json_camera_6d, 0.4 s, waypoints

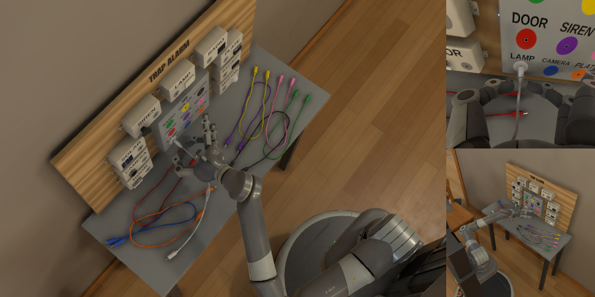R -130 -1 1518, -70 -42 58, 63 -75 22, 22, tips 0 -24 158, 30 123 159, 0 21 160, -30 124 157. Base. Camera 1490, 3 -38 -92
{"arm": {"position": [-0.130, -0.001, 1.518], "rotation": [-0.340, -0.514, -0.788, 0.626, -0.749, 0.218], "gripper": 0.022, "thumb": [0.000, -0.024, 0.158], "index": [0.030, 0.123, 0.159], "middle": [0.000, 0.021, 0.160], "ring": [-0.030, 0.124, 0.157]}, "base": [0.000, 0.000, 0.000]}

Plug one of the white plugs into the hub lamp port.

{"arm": {"position": [-0.130, -0.001, 1.517], "rotation": [-0.341, -0.514, -0.787, 0.626, -0.749, 0.218], "gripper": 0.010, "thumb": [0.000, -0.018, 0.158], "index": [0.030, 0.125, 0.157], "middle": [0.000, 0.014, 0.160], "ring": [-0.030, 0.124, 0.157]}, "base": [0.000, 0.000, 0.000]}
